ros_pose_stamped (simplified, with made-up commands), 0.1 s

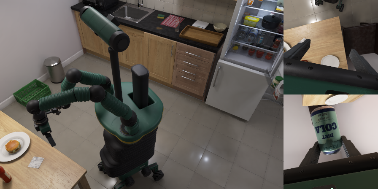R 577 -352 362, 79 -58 -17, 59 81 -1, 58. L 525 87 473, 0 0 -100, 0 100 0, 110. Base. Camera 424 970 1513, -36 -61 -70, -86 52 -1
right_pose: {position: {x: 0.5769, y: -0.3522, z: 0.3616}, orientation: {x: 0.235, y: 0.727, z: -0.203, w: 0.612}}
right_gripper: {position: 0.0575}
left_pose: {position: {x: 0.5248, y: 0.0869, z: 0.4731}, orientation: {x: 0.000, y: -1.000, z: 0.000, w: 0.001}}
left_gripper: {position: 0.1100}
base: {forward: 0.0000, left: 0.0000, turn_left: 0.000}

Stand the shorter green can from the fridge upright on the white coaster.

right_pose: {position: {x: 0.5930, y: -0.3295, z: 0.3437}, orientation: {x: 0.212, y: 0.735, z: -0.184, w: 0.618}}
right_gripper: {position: 0.0480}
left_pose: {position: {x: 0.5248, y: 0.0857, z: 0.4732}, orientation: {x: 0.000, y: -1.000, z: 0.000, w: 0.001}}
